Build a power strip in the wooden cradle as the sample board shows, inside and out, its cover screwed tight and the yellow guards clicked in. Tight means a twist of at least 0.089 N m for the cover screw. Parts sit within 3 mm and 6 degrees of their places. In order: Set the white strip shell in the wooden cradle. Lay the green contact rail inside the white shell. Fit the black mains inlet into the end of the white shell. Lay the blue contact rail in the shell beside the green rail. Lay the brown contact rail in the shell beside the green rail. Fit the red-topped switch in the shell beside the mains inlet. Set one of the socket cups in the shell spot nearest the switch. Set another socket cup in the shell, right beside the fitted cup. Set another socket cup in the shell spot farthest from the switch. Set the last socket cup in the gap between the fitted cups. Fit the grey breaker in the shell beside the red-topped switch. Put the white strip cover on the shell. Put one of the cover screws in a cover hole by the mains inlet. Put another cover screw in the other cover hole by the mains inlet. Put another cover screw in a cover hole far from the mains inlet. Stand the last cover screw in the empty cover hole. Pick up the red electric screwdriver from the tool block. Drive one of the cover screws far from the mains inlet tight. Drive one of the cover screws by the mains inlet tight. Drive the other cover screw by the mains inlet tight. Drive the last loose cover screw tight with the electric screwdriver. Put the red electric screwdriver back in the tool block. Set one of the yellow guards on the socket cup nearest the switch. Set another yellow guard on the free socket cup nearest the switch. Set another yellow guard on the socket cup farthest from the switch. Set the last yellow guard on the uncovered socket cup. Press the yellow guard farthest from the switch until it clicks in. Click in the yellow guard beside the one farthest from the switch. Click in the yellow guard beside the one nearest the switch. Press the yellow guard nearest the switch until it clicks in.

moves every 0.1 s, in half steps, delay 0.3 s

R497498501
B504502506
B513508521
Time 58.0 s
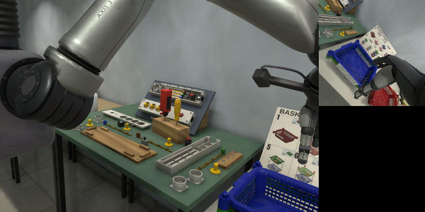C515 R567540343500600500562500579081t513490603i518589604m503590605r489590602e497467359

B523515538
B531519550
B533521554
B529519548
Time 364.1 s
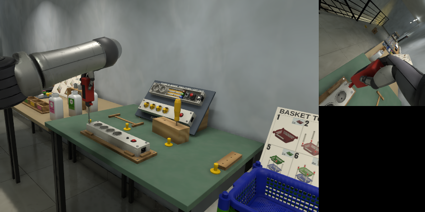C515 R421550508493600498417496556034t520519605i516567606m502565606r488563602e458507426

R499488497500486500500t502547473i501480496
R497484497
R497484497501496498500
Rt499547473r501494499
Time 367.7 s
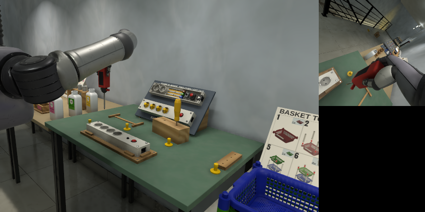C515 R435536525494600497412496547035t510518605i517566606m503566606r490566601e468503446

hold
hold
R501496498500502500500
R517488497500510500500t504544478i500487498m501477491
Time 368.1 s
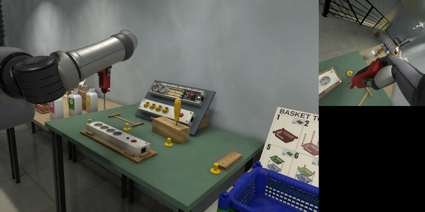C515 R436537526494600497412496547035t512518605i517566606m503565606r490566602e468503446

R539480496500522500500t503539483i501490499m501479492r501494499
R566480495501540498500t502536485i501493499m500480493r501495499
R587482493501556498500t501534488i501494500
R597488494501566498500t500532489i501495500m501479493r500496499
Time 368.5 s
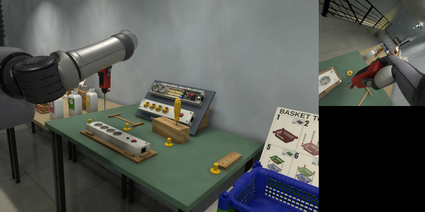C515 R437537526493600497412496548035t512518605i517567606m503565606r490565602e468503445

R597490494502572501500t500530490i501495500
R595492495500574500500t499529490m501480493
R593494494500576500500i500496499m501480493e528474447
R590494495501576498500t499528491i500497500
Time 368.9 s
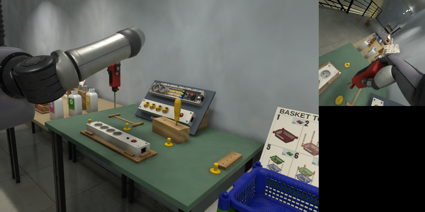C515 R450534525494600499429496570036t513518605i518568606m502565606r490565602e475499438

R590496495501576498500r501497500
R588496494501576498500
R588496494500578500500
R588494494500578500500t498527491
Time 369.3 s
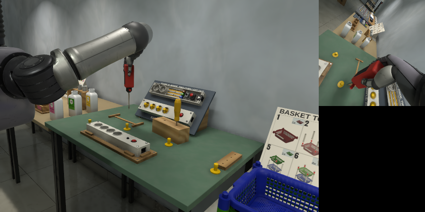C515 R466534525494600501466497594036t513518605i518568606m502565606r489565601e480495429

R590496495500576500500
R592498496501576498500e481480507
R594504497501574498500e479488517
R595512495501572498500e479496526
